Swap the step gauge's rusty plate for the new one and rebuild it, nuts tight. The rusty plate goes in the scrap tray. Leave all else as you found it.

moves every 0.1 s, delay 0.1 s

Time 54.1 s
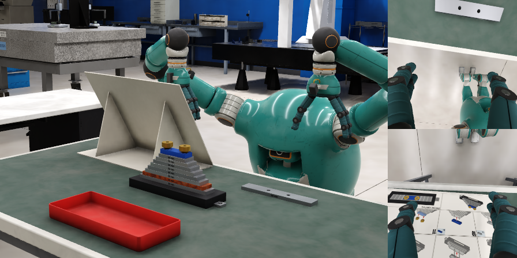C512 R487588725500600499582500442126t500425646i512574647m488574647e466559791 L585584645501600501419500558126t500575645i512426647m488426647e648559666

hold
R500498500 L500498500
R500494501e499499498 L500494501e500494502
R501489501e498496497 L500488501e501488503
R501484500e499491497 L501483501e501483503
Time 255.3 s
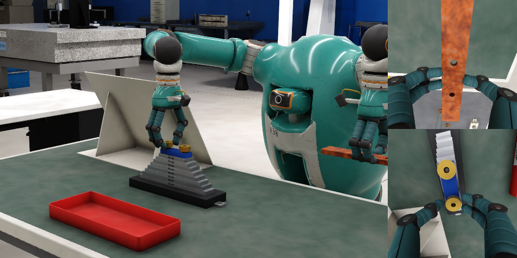C512 R483588630500600500434500425033t500475646i512524646m488524647e476533704 L588578542500600500565500576029t500524629i512478631m488478631e654524578

R499500501500465500500
hold
R500500500500498500500
hold
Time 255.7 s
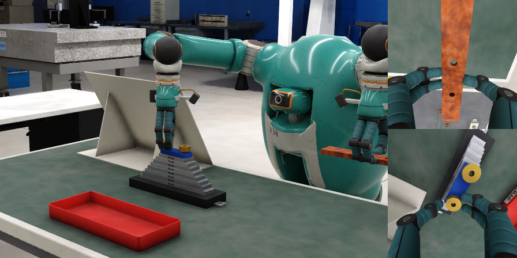C512 R483588630500600500481500402033t500475646i512524646m488524647e476534705 L588578542500600500565500576029t500524629i512478631m488478631e654524578

hold
R500500500500501500500t500505500i500496500m500496500
Ri500490500m500490500
R500499501500501500500t500506500m500495500
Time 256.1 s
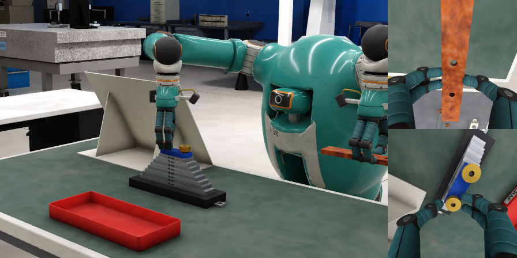C512 R483588630500600500481500402031t500476646i512524646m488524647e476534704 L588578542500600500565499576029t500524629i512478631m488478631e654524578

R501499501500503500500t500506500i500495500m500495500
R501500501500513500500t500503500i500499500m500499500e500496502
R501500500500524500500t500513495i500489496m500488496
R500500500500538500500t500525487i500479491m500478491
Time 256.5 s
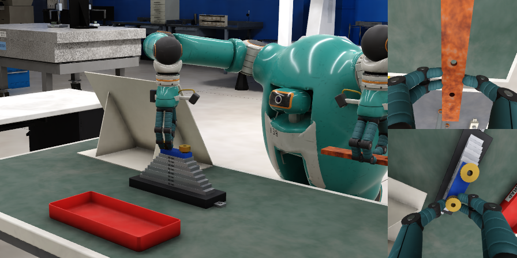C512 R483588630500600500473500404020t500481646i512517647m488519647e476533704 L588578542500600500565499576029t500524629i512478631m488478631e654524578

R500500500500550500500t500530483i500476488m500474488
R500499500500554501500t500527485i500478490m500477490
R500499500500555501500m500477490
R500499500500555500500
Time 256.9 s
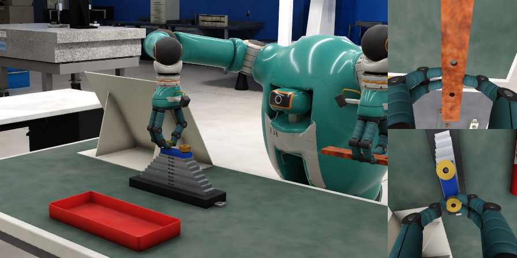C512 R483588630500600500418500442015t500483645i512515646m488517646e476532704 L588578542500600500565499576029t500524629i512478631m488478631e654524578

R500499500500555500500e502493500
R500499500500555500500
R500499500500556500500
R500499501500556500500
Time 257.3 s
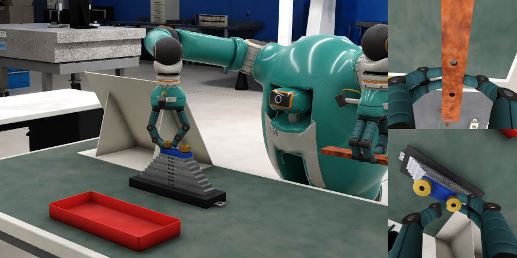C512 R483588629500600500402500521015t500483645i512515646m488517646e477530704 L588578542500600500565500576029t500524629i512478631m488478631e654524578

R500499501500555501500
R500499501500555501500
R500499501500555500500e502492500
R500499501500555500500
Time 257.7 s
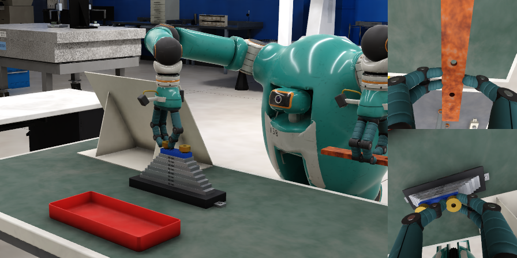C512 R483588629499600500450500587015t500483645i512515646m488517646e477529704 L588578542500600500565499576029t500524629i512478631m488478631e654524578

R500499501500555500500
R500499501500555500500
R500499501500554500500
R501499501500546500500
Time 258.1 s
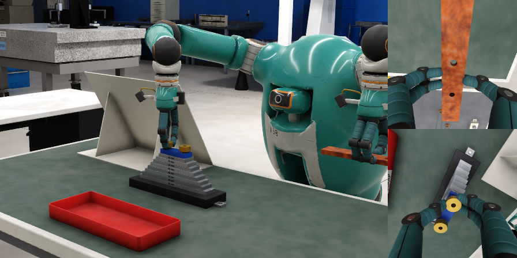C512 R482588629500600500530500595015t500483645i512515646m488516646e478526704 L588578542500600500565499576029t500524629i512478631m488478631e654524578

R501499501500537500500
R501499501500528500500
R501499500500520501500
R501499500500510500500
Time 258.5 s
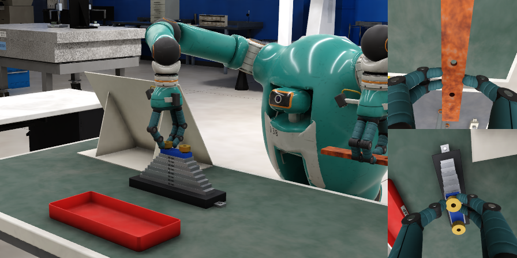C512 R482588630500600500578500563015t500483645i512515646m488516646e478525704 L588578542500600500565499576029t500524629i512478631m488478631e654524578

R501499500500503500500
hold
hold
R501499500500507500500e501496501
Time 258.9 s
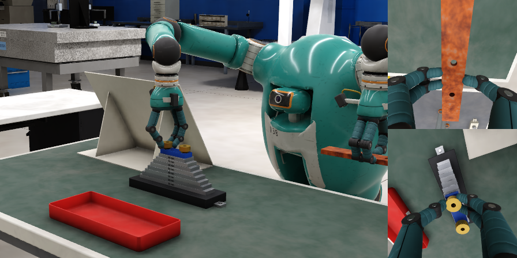C512 R482588630500600500584500555015t500483645i512515646m488516646e478524704 L588578542500600500565499576029t500524629i512478631m488478631e654524578

R501499500500517500500
R501498500500531500500
R501498501500543500500
R501499501500549501500
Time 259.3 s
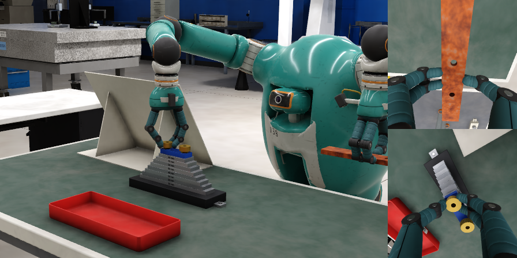C512 R482588630500600501595500532015t500483645i512515646m488516646e479523704 L588578542500600500565499576029t500524629i512478631m488478631e654524578

R501499501500550501500
R501498500500549501500e504490500
R500498500500548500500
R500498500499543500500t500528485m500476489
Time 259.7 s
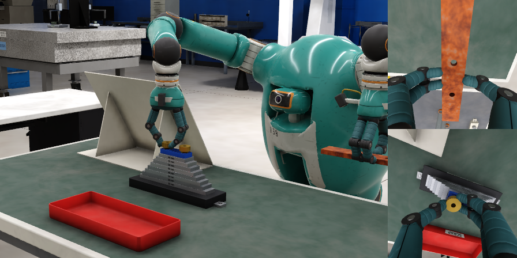C512 R482588630500600501592501460015t500483645i512515646m488516646e480520704 L588578542500600500565499576029t500524629i512478631m488478631e654524578

R500498500499536501500
R500498500500528501500
R500498500500521500500
R500498500500512500500
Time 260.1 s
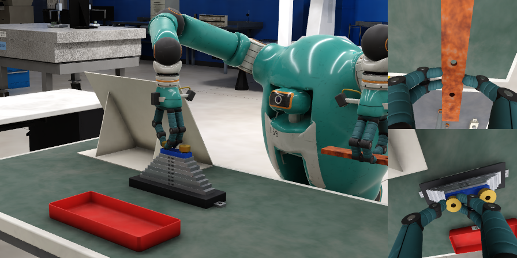C512 R483588630500600500558500419015t500483645i512515646m488516646e481517704 L588578542500600500565500576029t500524629i512478631m488478631e654524578

hold
hold
Rt500521490i500484493m500482492
R499497500t500507497i500494498m500494498
Rt500499500i500501500m500501500
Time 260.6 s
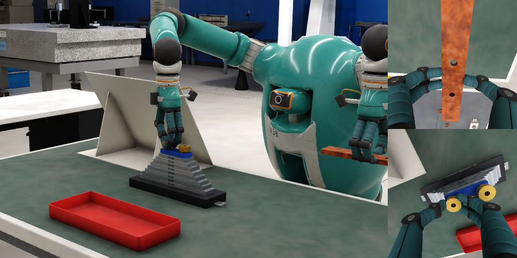C512 R483588630500600500550500414016t500483645i512515646m488517646e481517704 L588578542500600500565500576029t500524629i512478631m488478631e654524578

Rt500498500i500502500m500502500
R499498500t500498500i500503500m500503500
R499498500t500497500i500503500m500504500
R500491500t500490500i500510500m500509500
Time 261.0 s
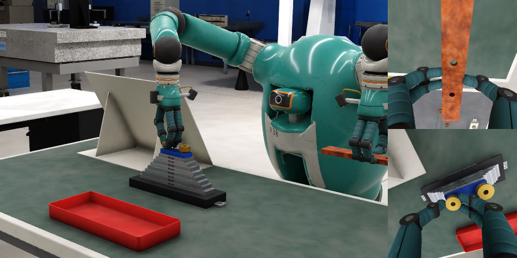C512 R483588630500600500550500413023t500479645i512519647m488520647e481517704 L588578542500600500565500576029t500524629i512478631m488478631e654524578

R501480501500499500500t500492500i500512499
R502464502500493500500i500508500
R504452504500486500500i500503500
R510446508500479500500i500499500
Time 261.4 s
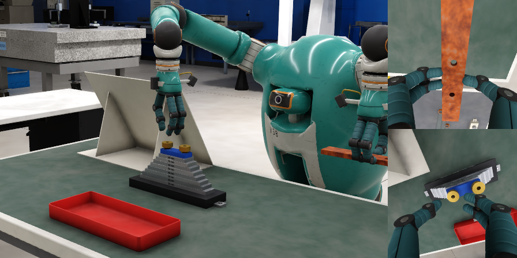C512 R483576630500600500556500417040t500471645i512529646m488528647e482513705 L588578542500600500565499576029t500524629i512478631m488478631e654524578

R516445512500473500500i500499500
R524448517501466499500
R530455522501461499500e506479515
R536463528500457500500
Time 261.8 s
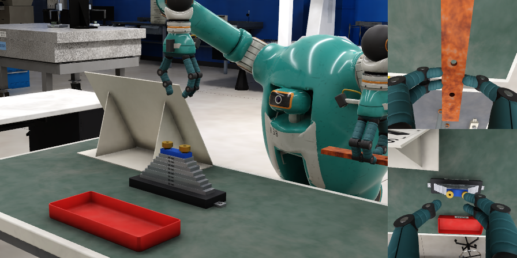C512 R492553636500600500586500450040t500471645i512528646m488528647e485504710 L588578542500600500565499576029t500524629i512478631m488478631e654524578

R541470531500454500500
R544479533501451499500
R545486534501449499500
R544492533500449499500
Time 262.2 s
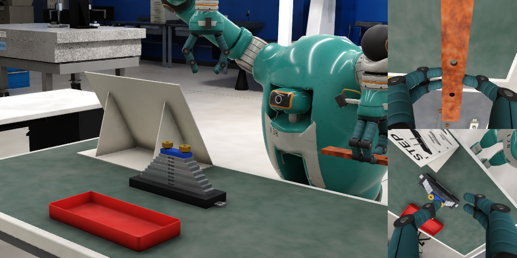C512 R510541650499600500598501519040t500471645i512528646m488528647e486498718 L588578542500600500565499576029t500524629i512478631m488478631e654524578

R541496530500450499500
R532500523501454499500
R521502516501461499500e497505498
R510502508501477499500e499502499
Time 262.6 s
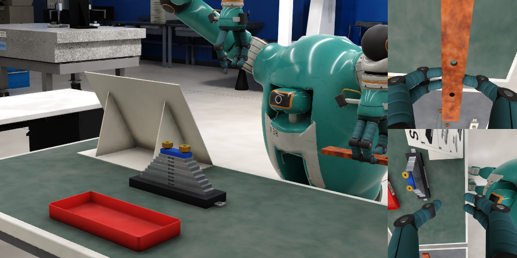C512 R526540661499600500562501579040t500471645i512528646m488528647e484498721 L588578542500600500565499576029t500524629i512478631m488478631e654524578

hold
hold
R500499500500500500500
hold
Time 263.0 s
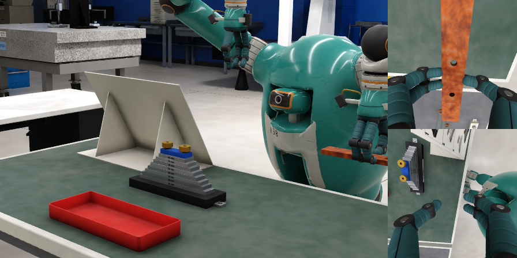C512 R527540662500600500551500586040t500471645i512528646m488528647e484499721 L588578542500600500565499576029t500524629i512478631m488478631e654524578

hold
B502497494
B504493483
R498501501 B507489470
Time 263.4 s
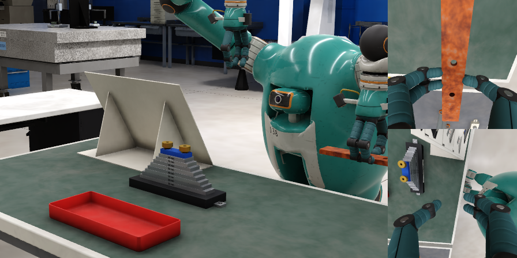C512 R527540663499600500552500586040t500471645i512528646m488528647e484498722 L586578542500600500566500575029t500524629i512478631m488478631e652524578

B511484458
B513479448
B515476440
B516473433
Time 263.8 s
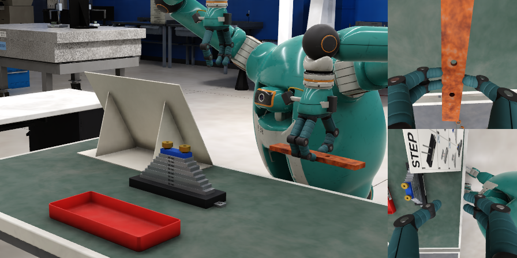C512 R513540676500600500563500578040t500471645i512528646m488528647e479499737 L555578548500600501575499566029t500524629i512478631m488478631e630524574

B517471428
L500498501 B518470425
B518470424
B518471425
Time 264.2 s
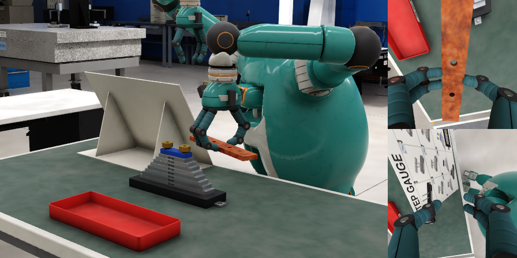C512 R495540701500600500578500562040t500471645i512528646m488528647e476499767 L508578567501600500588499548029t500524629i512478631m488478631e588524576

B517472429
B516474434
B514476441
B512480450
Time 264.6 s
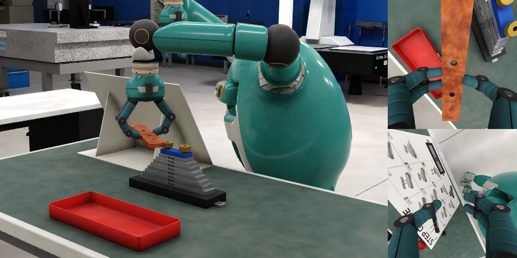C512 R483540728500600500590500544040t500471645i512528646m488528647e479499797 L468578594501600500596499528029t500524629i512478631m488478631e546524586

B510485460
B507489472
B504494484
hold
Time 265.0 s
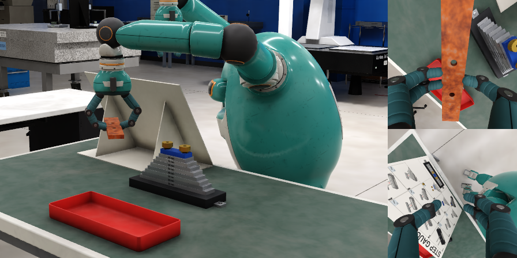C512 R480540743500600500594500534040t500471645i512528646m488528647e484499815 L450578611501600500599499517029t500524629i512478631m488478631e524524596

hold
hold
hold
hold
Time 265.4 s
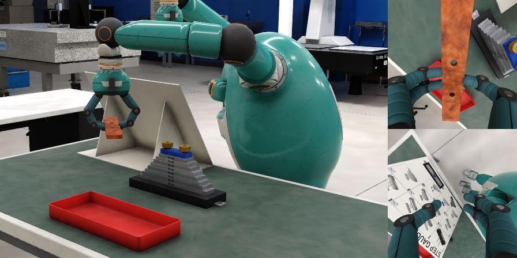C512 R480540742500600500594500534040t500471645i512528646m488528647e484499815 L450578611500600500599500517029t500524629i512478631m488478631e523524597

hold
hold
hold
L501501495500478500500
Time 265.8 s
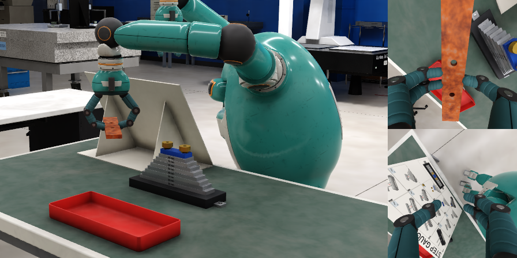C512 R480540743500600500594500534040t500471645i512528646m488528647e484499816 L449578611500600500599499517029t500524629i512478631m488478631e523524597

L501504490500455500500
L502508484500445500500
L503510480500444500500
L504512476500443500500
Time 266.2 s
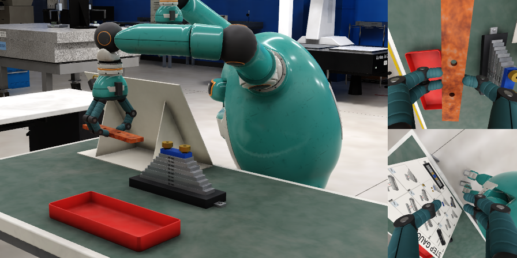C512 R480540743500600500594500534040t500471645i512528646m488528647e484499816 L450581606501600500568499573029t500524629i512478631m488478631e523524597

L504513474500443501500
L504515473500443501500
L504515473500443500500
L504515473500443500500
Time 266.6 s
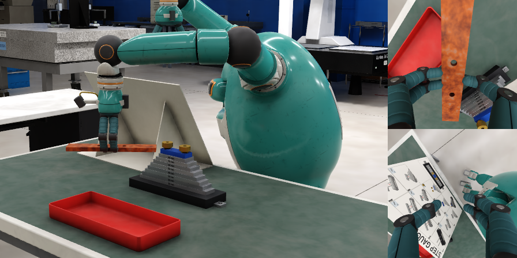C512 R480540743500600500594500534040t500471645i512528646m488528647e484499816 L451588595501600500489500599029t500524629i512478631m488478631e526525596

L503515473500443500500
L504515472500443500500
L504515472500443500500
L504514473500443500500e496501501
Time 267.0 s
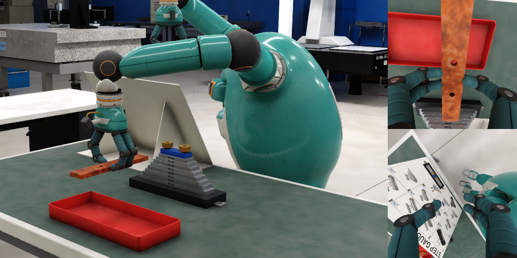C512 R480540743500600500594500534040t500471645i512528646m488528647e484499816 L452596582501600501417500556029t500524629i512478631m488478631e525527595

L504513475500443500500
L503511476499443501500
L503512478499444500500
L502509483500445500500
